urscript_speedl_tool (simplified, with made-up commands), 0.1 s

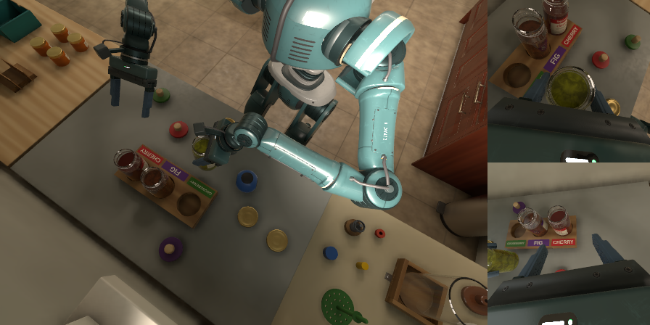R -297 517 383, -27 72 -64, -93 -1 37, 86. L -99 574 282, -63 77 13, 20 0 98, 70. Base. Camera 1571, 4 92 39, 100 -4 0

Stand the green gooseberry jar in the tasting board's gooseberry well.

right: speedl(in_tool([0.000, 0.000, 0.000, 0.00, 0.00, 0.00]), a=5)
right: rq_move(55)
left: speedl(in_tool([0.010, -0.081, 0.013, 0.00, 0.00, 0.00]), a=5)
left: rq_move(119)
set_base([0.000, 0.000, 0.00])
